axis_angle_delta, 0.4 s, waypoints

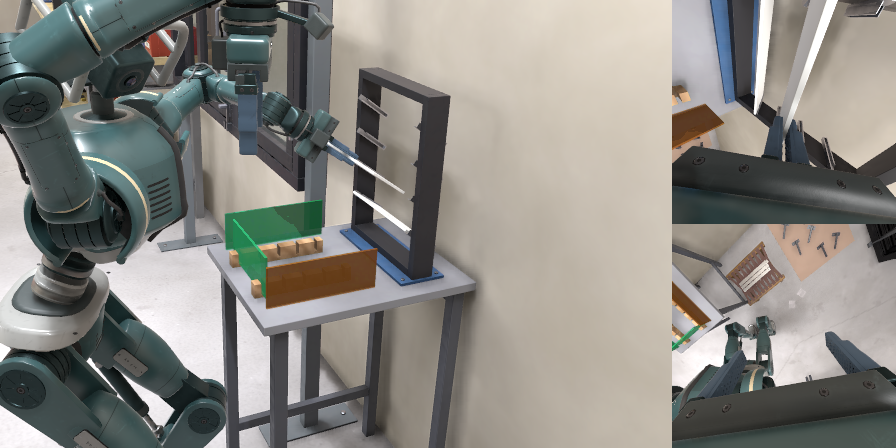R 313 -364 520, 0 0 -100, 0 -100 0, 110. L 495 301 267, 84 4 -54, 52 22 82, 6. Base. Camera 371 -1213 765, 6 91 -40, 100 -5 4

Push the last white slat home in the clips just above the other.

right position: 0.0 0.0 0.0
left position: 3.5 1.5 -2.5; rotation: 0.36 -0.93 0.04 0.4; gripper: 0.0
base: 0.0 0.0 0.0
